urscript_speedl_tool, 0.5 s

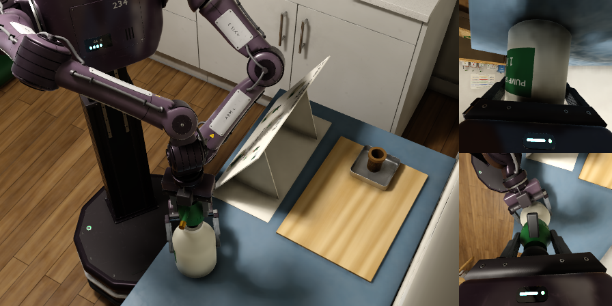R -97 1236 810, 0 100 0, 98 0 -22, 60. L -97 1397 806, 12 34 -93, 99 0 13, 106. Base. Camera 1487, -1 79 62, 100 1 0

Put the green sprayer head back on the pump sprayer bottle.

speedl(in_tool([0.000, -0.001, 0.074, 0.00, 0.00, 0.00]), a=5) # right
rq_move(138) # right
speedl(in_tool([0.000, 0.000, 0.000, 0.00, 0.00, 0.00]), a=5) # left
rq_move(32) # left
set_base([0.000, 0.000, 0.000])
